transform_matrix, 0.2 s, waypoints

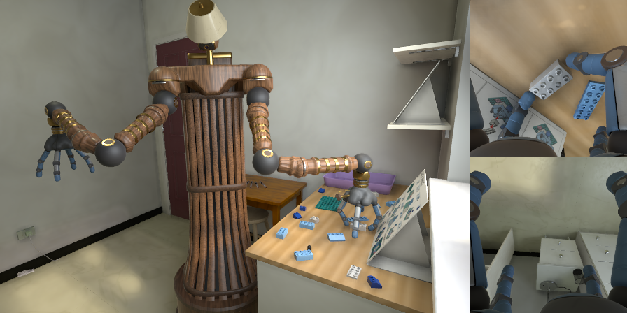R 230 -701 286, 0 0 -100, 98 17 0, 195, tips 0 -110 179, 109 0 179, 0 109 179, -109 0 179. L 455 614 20, 0 0 -100, -58 -81 0, 75, tips 0 48 178, 146 0 158, 0 -47 178, -146 0 158. Base. Camera 1487 -11 566, -98 8 -20, 9 100 -4
right matrix: -0.174 0.985 0.000 0.230 0.985 0.174 0.000 -0.701 0.000 0.000 -1.000 0.286; gripper: 0.195; thumb: 0.000 -0.110 0.179; index: 0.109 0.000 0.179; middle: 0.000 0.109 0.179; ring: -0.109 0.000 0.179
left matrix: 0.814 -0.581 0.001 0.455 -0.581 -0.814 -0.001 0.614 0.001 0.000 -1.000 0.020; gripper: 0.075; thumb: 0.000 0.048 0.178; index: 0.146 0.000 0.158; middle: 0.000 -0.047 0.178; ring: -0.146 0.000 0.158
base: 0.000 0.000 0.000

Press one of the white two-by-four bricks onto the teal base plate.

right matrix: -0.174 0.985 0.000 0.230 0.985 0.174 0.001 -0.701 0.001 0.000 -1.000 0.286
left gripper: 0.067; thumb: 0.000 0.044 0.175; middle: 0.000 -0.043 0.174
